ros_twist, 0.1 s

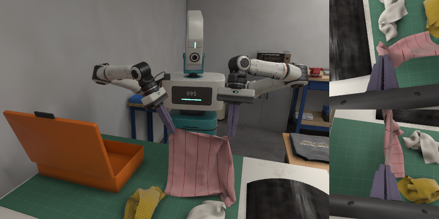R 466 -47 228, 9 48 -87, 98 -18 0, 2. L 493 177 241, 38 -6 -92, -14 -99 1, 2. Base. Camera 1317 96 629, -92 -19 -34, -19 98 -1

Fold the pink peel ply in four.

right_twist: {linear: {x: -0.078, y: 0.013, z: -0.077}, angular: {x: -0.05, y: 0.00, z: 0.11}}
right_gripper: {position: 0.000}
left_twist: {linear: {x: -0.078, y: 0.012, z: -0.079}, angular: {x: 0.06, y: 0.19, z: 0.04}}
left_gripper: {position: 0.005}
cmd_vel: {linear: {x: 0.000, y: 0.000}, angular: {z: 0.00}}
